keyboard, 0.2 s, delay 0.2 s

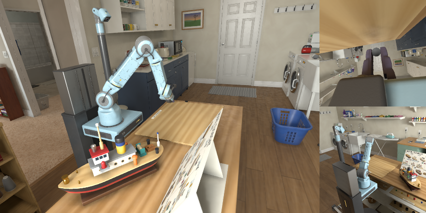R 69 499 1291, 32 70 64, -90 1 44, 15. Base. Camera 1390, -2 39 92, 100 6 0

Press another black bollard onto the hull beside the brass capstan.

> a9 r17 s19 k2 q2 j1 x15
